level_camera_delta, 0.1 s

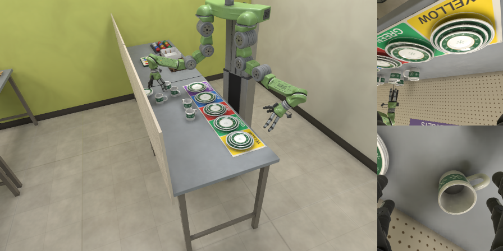R -335 982 1819, 1 100 0, 90 -1 -45, 126, tips 18 -72 147, 18 71 147, -18 71 146, -18 -72 147. L 418 945 1238, -65 74 14, -22 0 -98, 126, tips 19 101 127, 18 -102 129, -18 -102 128, -18 102 129. Base. Camera 1919, -4 61 79, 100 7 0

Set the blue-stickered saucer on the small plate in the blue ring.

R456501537501510502499t500501500i500500500m500500500r500501500 L500500500500500500500t500500500i500500499m500500499r500501499 B500500500
